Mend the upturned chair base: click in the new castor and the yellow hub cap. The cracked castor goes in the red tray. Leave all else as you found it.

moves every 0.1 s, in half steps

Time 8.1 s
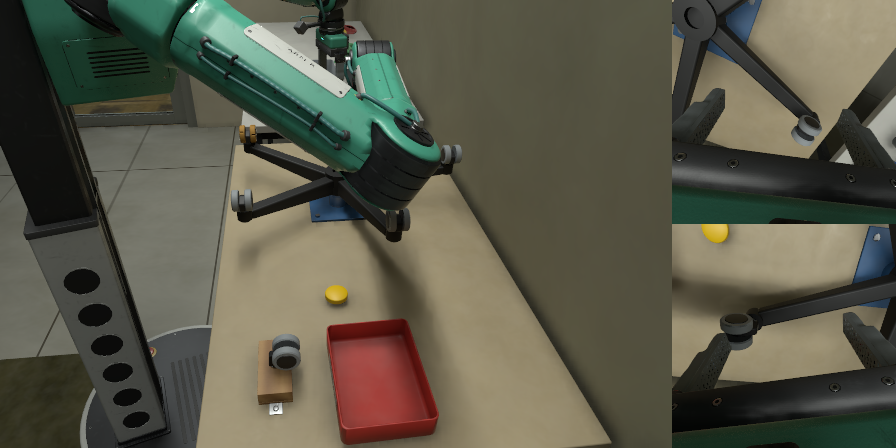C536 R523627474500600499462500592110e523575381 L503616572500600500462500593110e420552616

R498498498 L498498498
B499505500
B496517500
B493532500
B490544499
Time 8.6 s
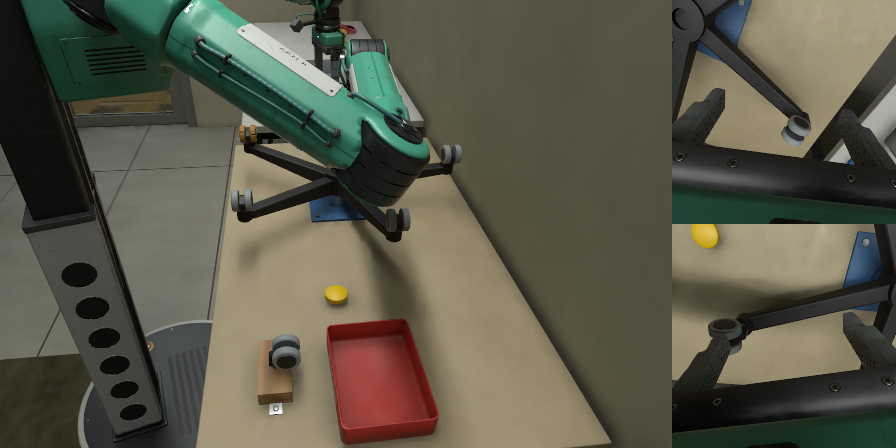C536 R519627480499600500462500592110e519574387 L498616579500600500462499593110e416552622

B489552499
B489554500
B490549500
B491538500
B495523500
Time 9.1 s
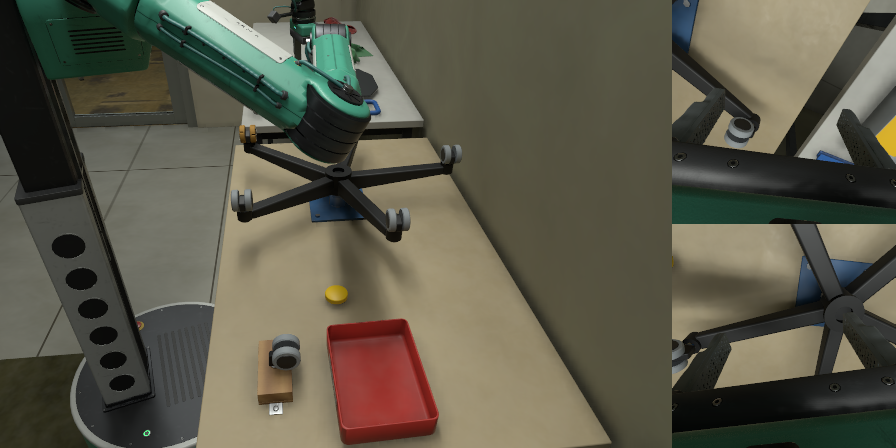C536 R503626504500600499462501592110e504574409 L482616602500600499462501593110e402552644

hold
hold
hold
hold
R493496507
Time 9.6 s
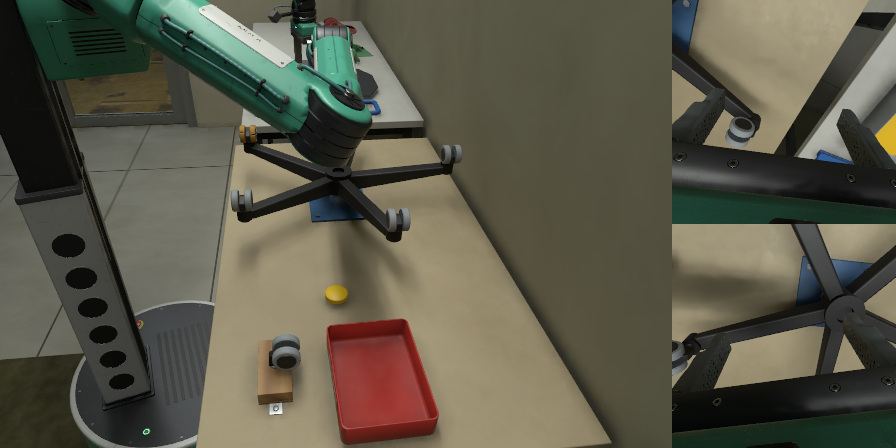C536 R503627502499600499462500592110e503574410 L483616601500600500462500593110e401552645

hold
hold
hold
hold
hold
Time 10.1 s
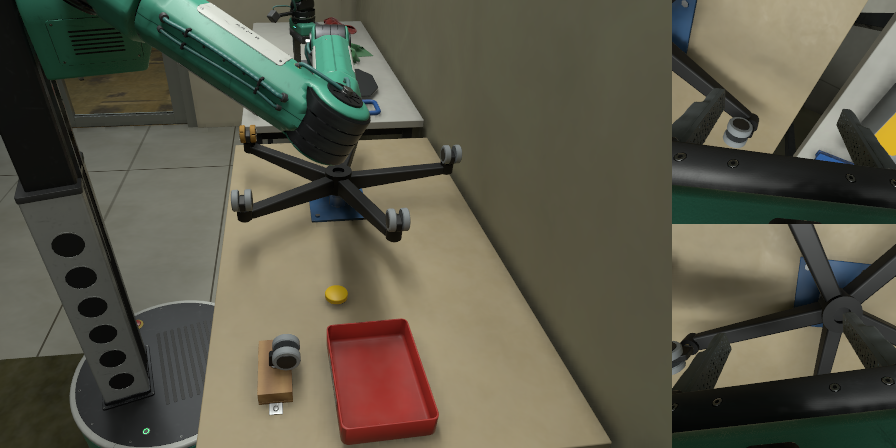C536 R503627503500600499462501592110e503574411 L483616602500600500462500593110e400552646

R488500508500506500470
R478502518500514500500
R470504527500524500500
R467504532500530500500
R462504537500534500500
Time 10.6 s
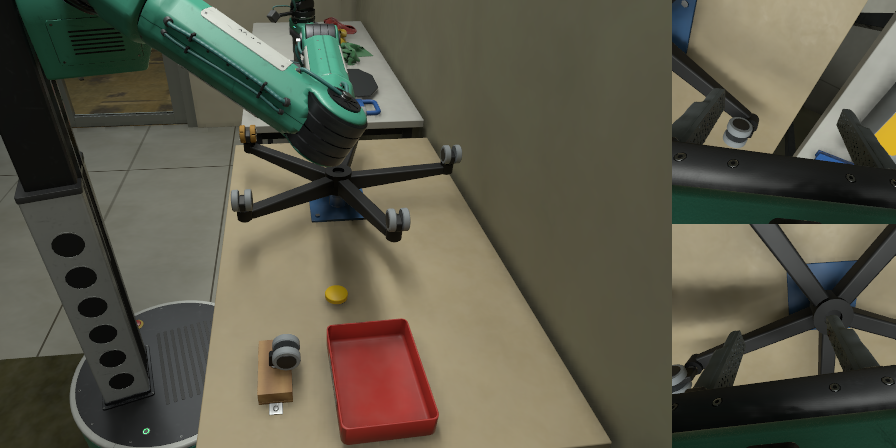C536 R497628510499600499480501598080e502578416 L483616602500600500462500593110e400552646

R460506539500536500500
R458506538500536500500
R458506538500536500500
R457506540502536498500
R460506539502536498500
